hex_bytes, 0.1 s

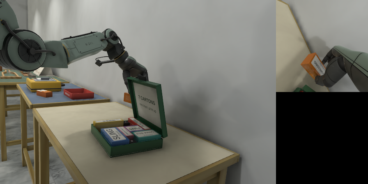R 16 146 833, 34 90 -27, 64 -1 77, 30, tips 20 22 149, 20 89 150, 8 52 77, -14 50 69. Base. Camera 274, 1 16 99, 100 -7 0

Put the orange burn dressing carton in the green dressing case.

8D276573677C7FE6EDDFA800800800800800800800800800800800800800800800
